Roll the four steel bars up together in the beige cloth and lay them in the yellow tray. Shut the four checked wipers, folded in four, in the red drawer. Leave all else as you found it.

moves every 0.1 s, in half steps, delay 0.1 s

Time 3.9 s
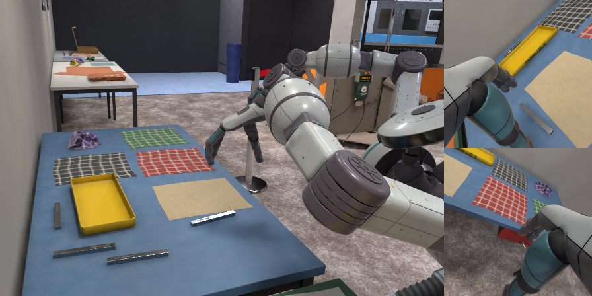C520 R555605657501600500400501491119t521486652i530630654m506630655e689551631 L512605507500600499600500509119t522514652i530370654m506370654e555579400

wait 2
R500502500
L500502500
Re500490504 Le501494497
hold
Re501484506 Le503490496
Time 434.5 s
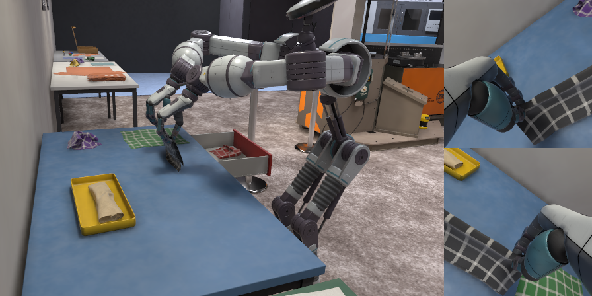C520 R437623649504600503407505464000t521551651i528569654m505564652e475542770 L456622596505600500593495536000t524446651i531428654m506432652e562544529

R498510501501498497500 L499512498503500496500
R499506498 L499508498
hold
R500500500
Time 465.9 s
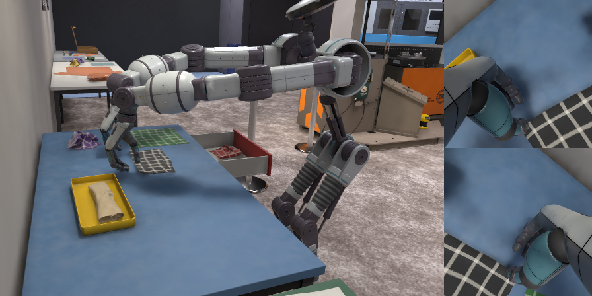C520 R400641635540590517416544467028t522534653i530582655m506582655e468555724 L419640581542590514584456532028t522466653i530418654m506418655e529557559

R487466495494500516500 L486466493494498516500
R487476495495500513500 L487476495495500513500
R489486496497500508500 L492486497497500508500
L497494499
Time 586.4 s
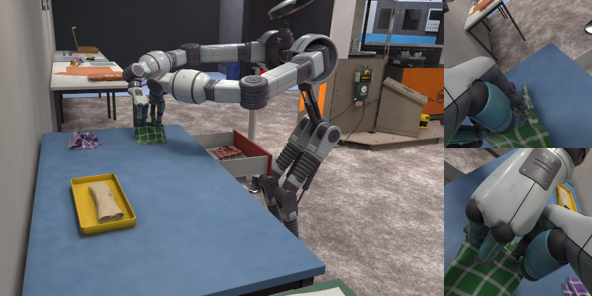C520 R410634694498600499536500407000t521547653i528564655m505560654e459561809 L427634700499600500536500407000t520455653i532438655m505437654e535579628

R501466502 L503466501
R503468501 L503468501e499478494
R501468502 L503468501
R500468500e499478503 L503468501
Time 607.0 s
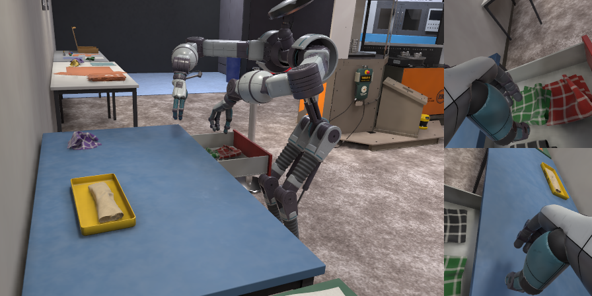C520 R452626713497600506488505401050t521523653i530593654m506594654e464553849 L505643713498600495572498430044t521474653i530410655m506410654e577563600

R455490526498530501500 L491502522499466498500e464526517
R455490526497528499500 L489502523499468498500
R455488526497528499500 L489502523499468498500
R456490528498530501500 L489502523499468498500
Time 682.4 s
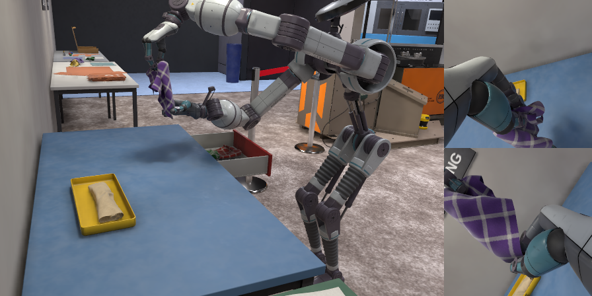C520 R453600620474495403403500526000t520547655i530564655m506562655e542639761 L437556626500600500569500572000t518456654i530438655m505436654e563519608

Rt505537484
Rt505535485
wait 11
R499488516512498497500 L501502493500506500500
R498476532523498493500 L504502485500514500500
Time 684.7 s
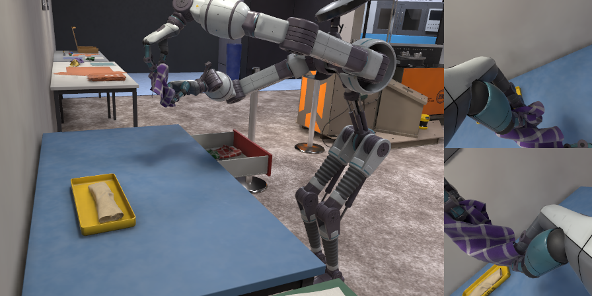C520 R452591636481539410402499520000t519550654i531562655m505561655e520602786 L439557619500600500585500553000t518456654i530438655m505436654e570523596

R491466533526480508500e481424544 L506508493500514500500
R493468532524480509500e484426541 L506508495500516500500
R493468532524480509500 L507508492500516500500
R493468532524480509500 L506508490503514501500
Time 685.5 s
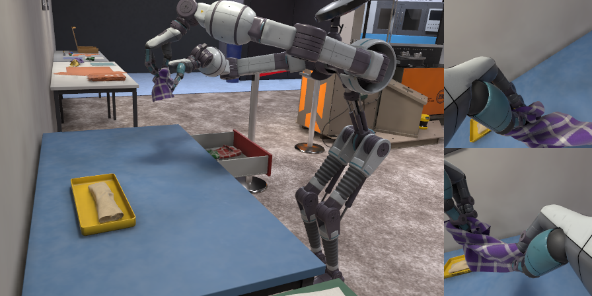C520 R449579650498567426402484489000t518550653i531562655m505562655e515574800 L442561615500600500594500533000t518456654i530438655m506436654e574528587

R496480520515490504500
hold
hold
hold
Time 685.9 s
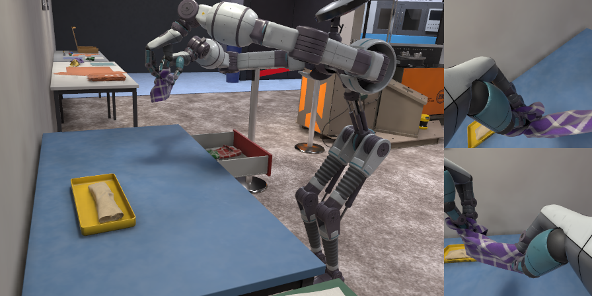C520 R449576654500573432403483481000t518550653i531562655m505562655e515570801 L442562615500600500596500528000t519456654i530438655m506436654e575528586

L500500500
L500500500500502500500
Le502490499
Re500492504
R500500500500498500500
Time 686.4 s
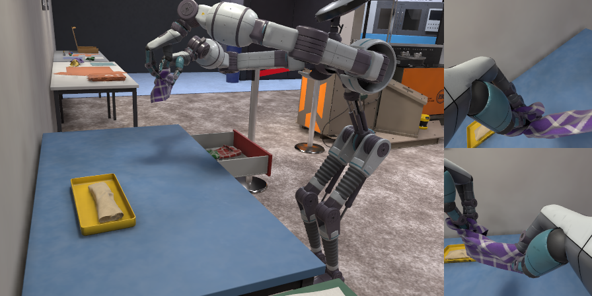C520 R449576654500573432403483481000t518550653i531562655m505562655e515569801 L442562615500600500596500528000t519456654i530438655m506436654e575527586

hold
hold
hold
hold
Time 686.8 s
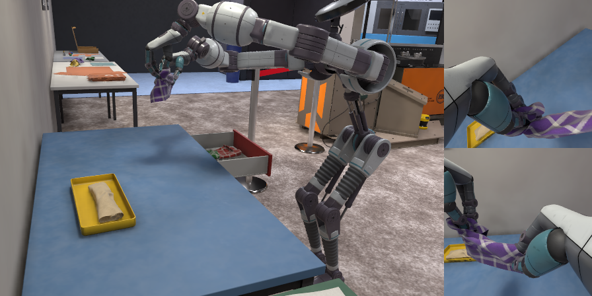C520 R449576654501573432403483481000t518550653i531562655m505562655e515568801 L442562615500600500596500528000t519456654i530438655m506436654e576527586

hold
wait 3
Lt506472489i499515493m501503497
Lt504497497i500489501m500486500
Lt502522500i499473501m500475501
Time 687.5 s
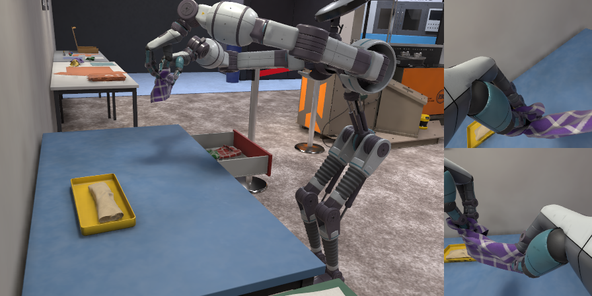C520 R449576654501573432403483481000t518550653i531562655m505562655e515569801 L442562615500600500596500528001t520455653i532436655m506432654e576527586

Lt501529501i498470501m500472501
Lt500527501i498479499m500480501
Lt500511500i499487499m500489500
hold
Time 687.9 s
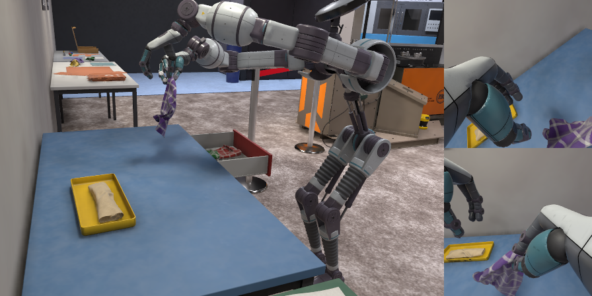C520 R449576654501573432403483481000t518550653i531561655m505562655e515569801 L442562615500600500596500528059t521483654i529404655m506403655e576527586

hold
hold
hold
hold
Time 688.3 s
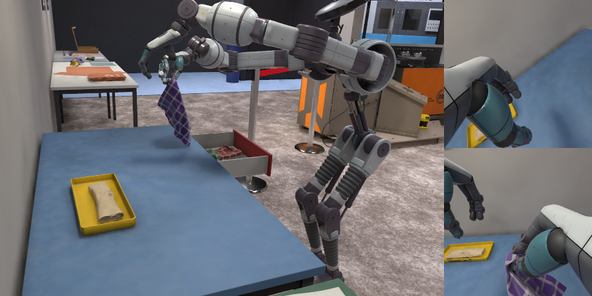C520 R449576654501573432403483481000t518550653i531561655m505562655e515569801 L442562615500600500596500528060t521483654i529402655m506402655e576527586

hold
hold
hold
hold
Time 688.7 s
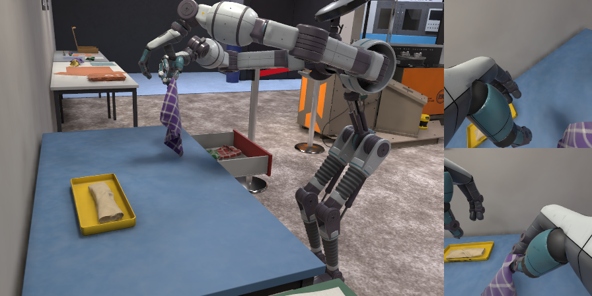C520 R449576654501573432403483481000t518550653i531561655m505562655e515569801 L442562615500600500596500528060t521483654i529402655m506402655e576527586

hold
hold
hold
hold
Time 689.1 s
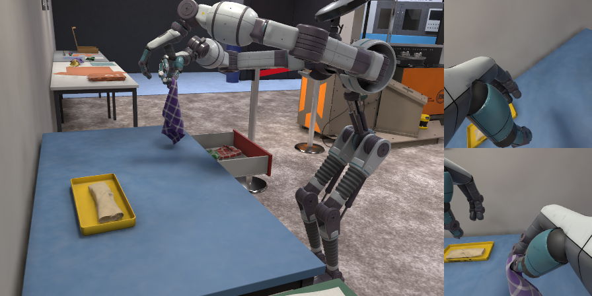C520 R449576654501573432403483481000t518550653i531561655m505562655e515569801 L442562615500600500596500528060t521483654i529402655m506402655e576527586

hold
hold
hold
hold
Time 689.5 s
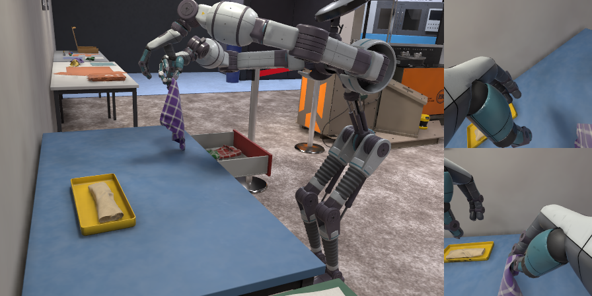C520 R449576654501573432403483481000t518550653i531561655m505562655e515569801 L442562615500600500596500528060t521483654i529402655m506402655e576527586

hold
hold
hold
hold
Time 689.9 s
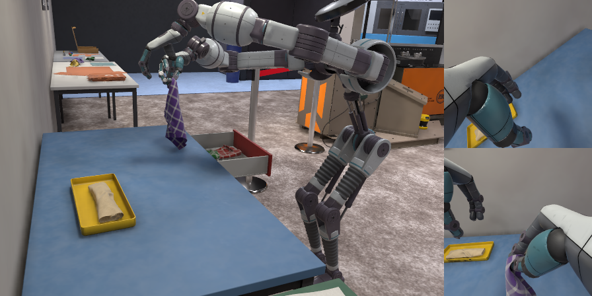C520 R449576654501573432403483481000t518550653i531561655m505562655e515569801 L442562615500600500596500528060t521483654i529402655m506402655e576527586

hold
hold
hold
hold
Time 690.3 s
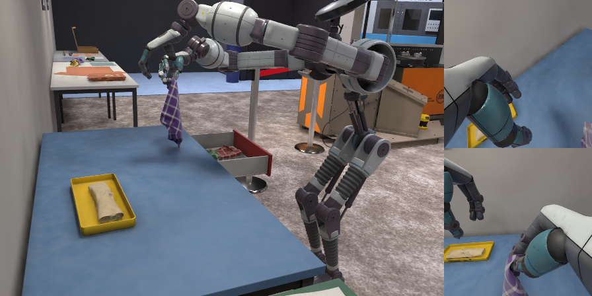C520 R449576654501573432403483481000t518550653i531561655m505562655e515569801 L442562615500600500596500528060t521483654i529402655m506402655e576527586

hold
hold
hold
hold
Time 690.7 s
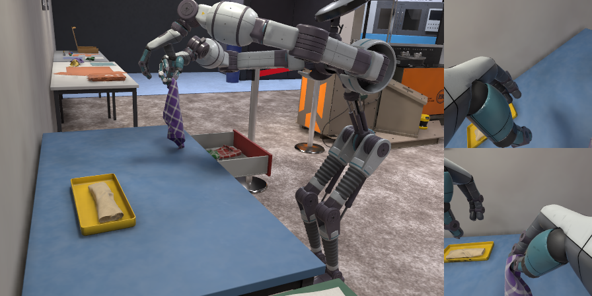C520 R449576654501573432403483481000t518550653i531561655m505562655e515569801 L442562615500600500596500528060t521483654i529402655m506402655e576527586

hold
hold
hold
hold
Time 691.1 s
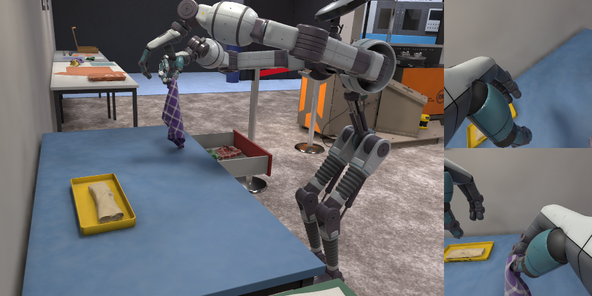C520 R449576654501573432403483481000t518550653i531561655m505562655e515569801 L442562615500600500596500528060t521483654i529402655m506402655e576527586

hold
hold
hold
hold
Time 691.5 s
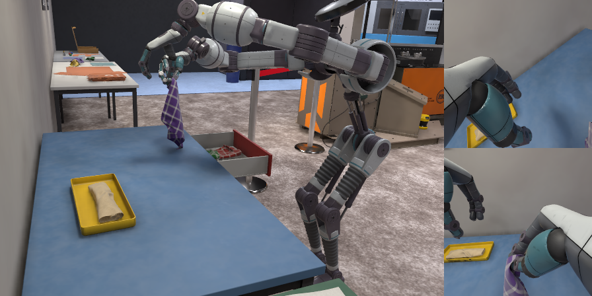C520 R449576654501573432403483481000t518550653i531561655m505562655e515569801 L442562615500600500596500528060t521483654i529402655m506402655e576527586

hold
hold
hold
hold
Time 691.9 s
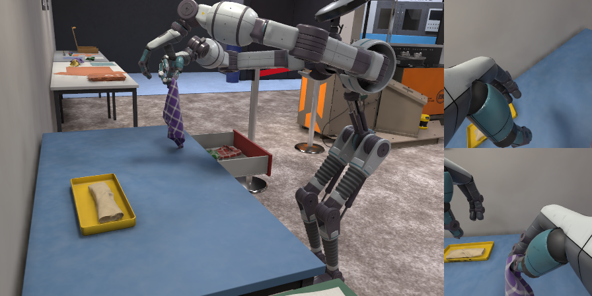C520 R449576654501573432403483481000t518550653i531561655m505562655e515569801 L442562615500600500596500528060t521483654i529402655m506402655e576527586

hold
hold
hold
hold
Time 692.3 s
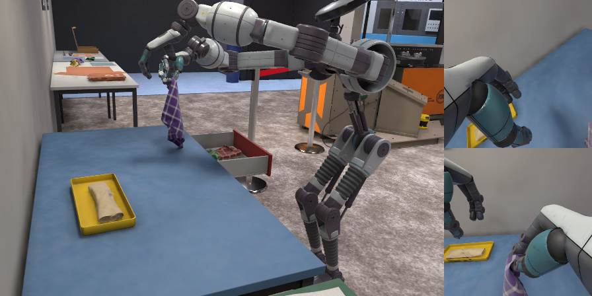C520 R449576654501573432403483481000t518550653i531561655m505562655e515569801 L442562615500600500596500528060t521483654i529402655m506402655e576527586

hold
hold
hold
hold
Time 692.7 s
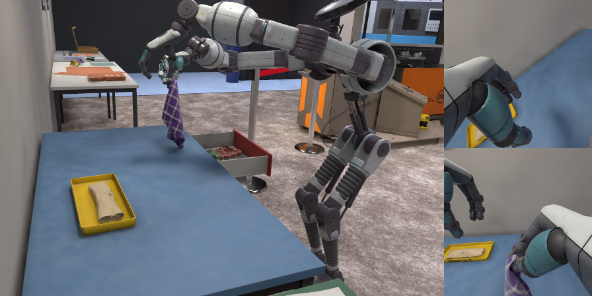C520 R449576654501573432403483481000t518550653i531561655m505562655e515569801 L442562615500600500596500528060t521483654i529402655m506402655e576527586

hold
hold
hold
hold
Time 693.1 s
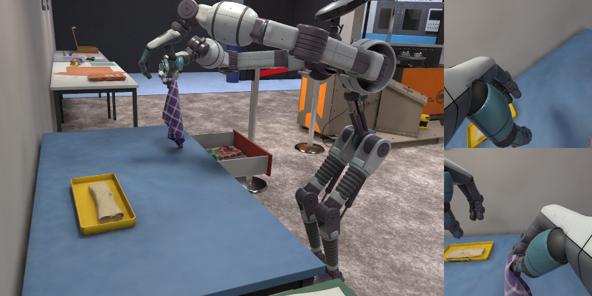C520 R449576654501573432403483481000t518550653i531561655m505562655e515569801 L442562615500600500596500528060t521483654i529402655m506402655e576527586

hold
hold
hold
hold
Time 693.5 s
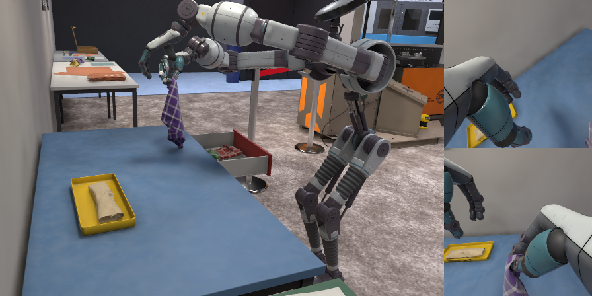C520 R449576654501573432403483481000t518550653i531561655m505562655e515569801 L442562615500600500596500528060t521483654i529402655m506402655e576527586

hold
hold
hold
hold
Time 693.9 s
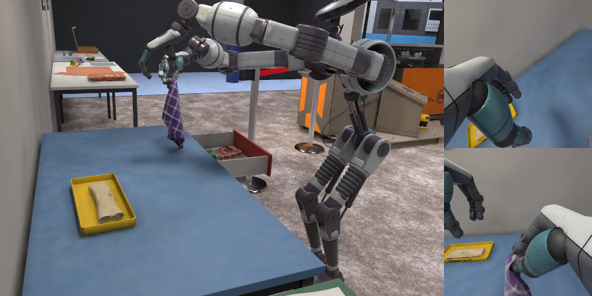C520 R449576654501573432403483481000t518550653i531561655m505562655e515569801 L442562615500600500596500528060t521483654i529402655m506402655e576527586

hold
hold
hold
hold
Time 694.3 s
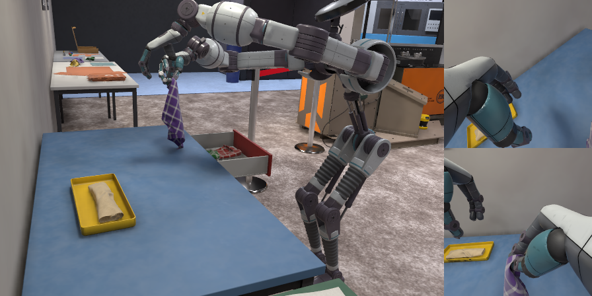C520 R449576654501573432403483481000t518550653i531561655m505562655e515569801 L442562615500600500596500528060t521483654i529402655m506402655e576527586

R499488498507500501500 L515510489512496507500t500495500i500503500m500503500
R497474495514500502500 L530520479524492513500t500493500i500506500m500505500
R499466489517500503500 L538524469530490517500t500493500m500505500
R499466489518498505500 L538522469532492516500t500495500i500506500m500505500
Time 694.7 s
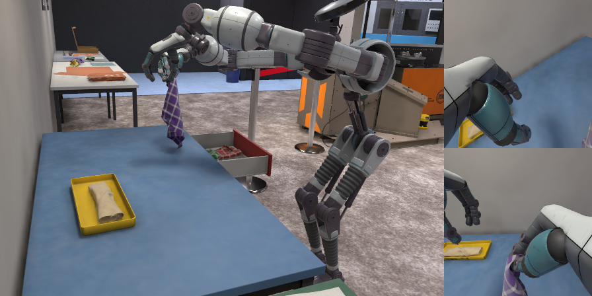C520 R448571653499579439404483479000t518550653i531561655m505562655e513564798 L448566612489598516594505533049t521476654i529407655m506407655e584533576

R499468494516498506500 L535524472532492516500t500495500i500505500m500505500
R496468497515498504500 L534526477530492517500t500493499i500507499m500503499
R495470498517500503500 L534526477530492517500t500499500i500502500m500501500
R497468493517500503500 L535524475532492516500t500500499m500501500
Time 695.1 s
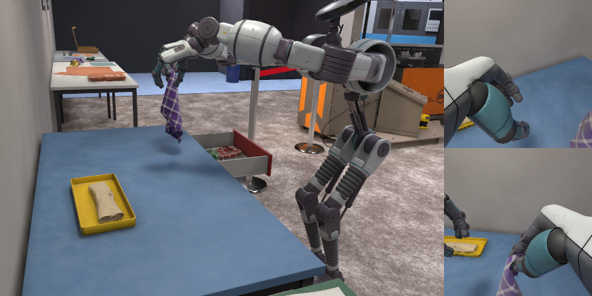C520 R447566653497585447405482476000t518550653i531561655m505562654e511557793 L454570608477592533592509539038t521471653i529414655m506411654e598544563

R500468491517498503500 L535526472532492516500t500501500e569546454
R498468492517498503500 L536528474530490517500e569544458
R498470492515498504500 L535528481530490517500e569544463
R499472494515500504500 L533530491530490517500
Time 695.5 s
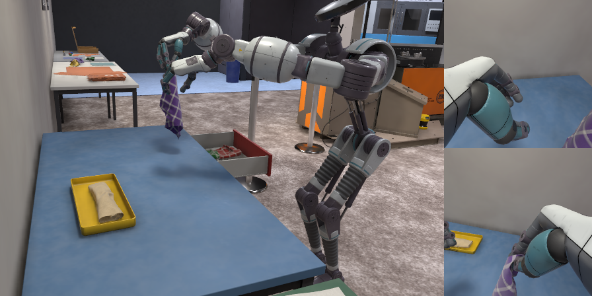C520 R447559651496591458405483473000t518550653i531561655m505562654e510550787 L461575604463579549587511548040t521472653i529412655m506411654e613554554

R500472491515500504500 L529530502528486518500
R501470488513498505500 L528532509526484517500
R499472489513498505500 L528534513526484517500
R501472488512498503500e498464472 L527532516526484518500
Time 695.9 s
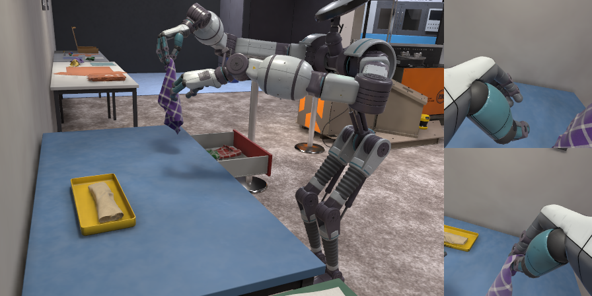C520 R447553649493595468406483470000t518550653i531561655m505562654e509543781 L467582606446560559579511561040t521472653i529412655m506411654e624565550

R501472488512500503500 L527534516528484518500
R501470488513500505500 L528534513528484518500
R500472487513498505500 L528534513526484517500
R500474487512498503500 L527534516526484517500e533590513
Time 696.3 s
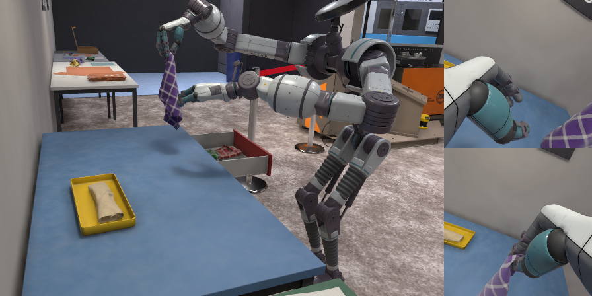C520 R447547647490597476407483468000t518550653i531561655m505562654e509536775 L472587609434543561571508570040t521472653i529412655m506411654e632581550

R501472488511500504500 L526534517526484518500e532596520
R500472491512500506500 L526534517526484518500e531604527
R501472488513498505500 L525534515526484518500e529610537
R501476488512498503500 L524532513526484517500e528608544
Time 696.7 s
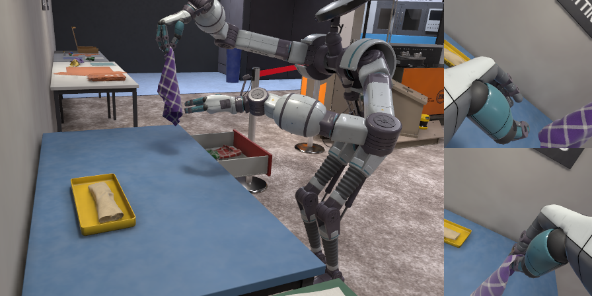C520 R447542645488598484408483465000t518550653i531561655m505562654e509530769 L478593613423522559561503579040t521472653i529412655m506411654e639602556

R502484490 L515520508517488512500e517572532
R499494498503500501500 Le505530515
hold
hold
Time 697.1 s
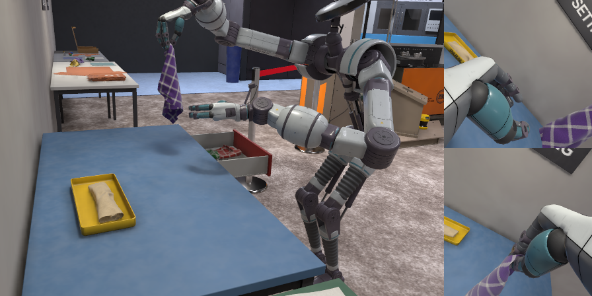C520 R447539644487598487408483464000t518550653i531561655m505562654e509528766 L479595614419514557557500582040t521472653i529412655m506411654e641611560

hold
hold
L501500497
R501500497
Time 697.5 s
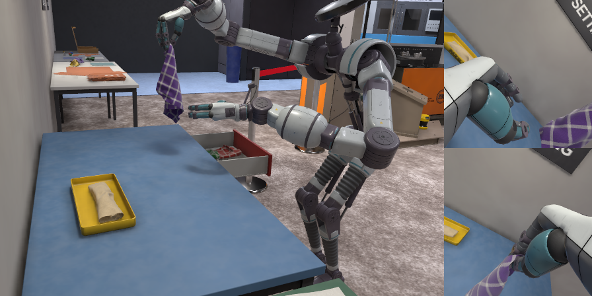C520 R447540644487598487408483464000t518550653i531561655m505562654e509528766 L480595614419514557557500582040t521472653i529412655m506411654e641611560

hold
hold
hold
hold
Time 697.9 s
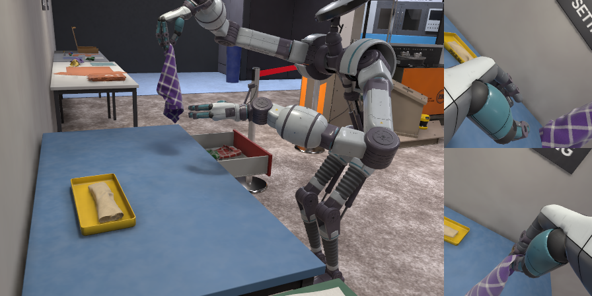C520 R447540644487598487408483464000t518550653i531561655m505562654e509528766 L480595614419514557557500582040t521472653i529412655m506411654e641611560

hold
hold
hold
hold
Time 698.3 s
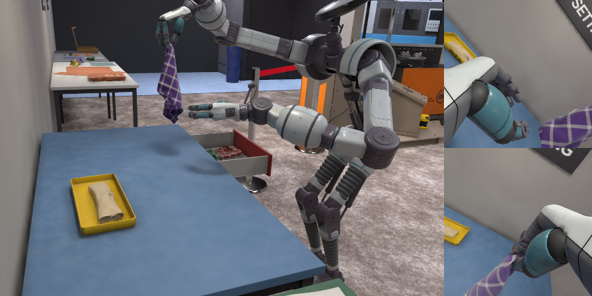C520 R447540644487598487408483464000t518550653i531561655m505562654e509528766 L480595614419514557557500582040t521472653i529412655m506411654e641611560

hold
hold
hold
hold
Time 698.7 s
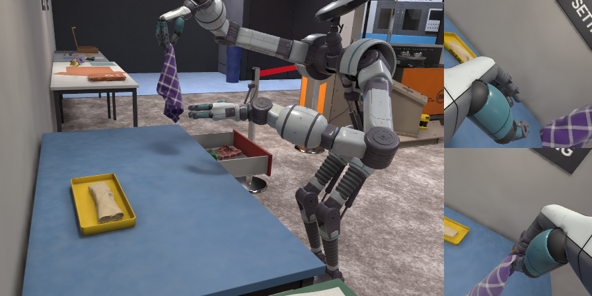C520 R447540644487598487408483464000t518550653i531561655m505562654e509528766 L480595614419514557557500582040t521472653i529412655m506411654e641611560

hold
hold
hold
hold
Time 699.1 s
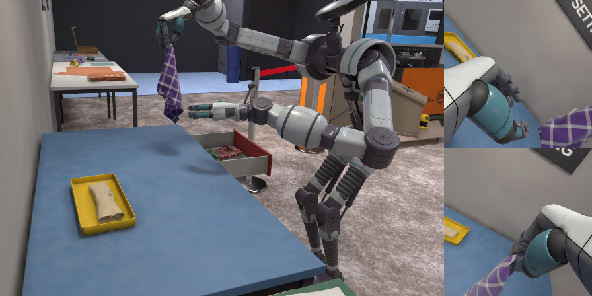C520 R447540644487598487408483464000t518550653i531561655m505562654e509528766 L480595614419514557557500582040t521472653i529412655m506411654e641611560

hold
hold
hold
hold
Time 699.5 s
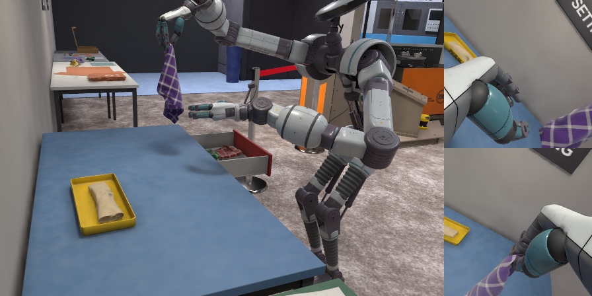C520 R447540644487598487408483464000t518550653i531561655m505562654e509528766 L480595614419514557557500582040t521472653i529412655m506411654e641611560

hold
hold
hold
hold
